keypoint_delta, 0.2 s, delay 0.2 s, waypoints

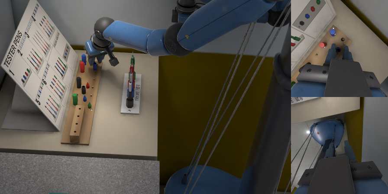R 177 937 1402, -1 100 0, 3 0 100, 30. L -143 1031 1380, -21 89 40, 88 0 47, 24. Base. Camera 1943, 3 66 75, 100 -5 0

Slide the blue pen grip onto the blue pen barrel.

R499500501502500498502500498 L500519500499499500499499499 B500500500
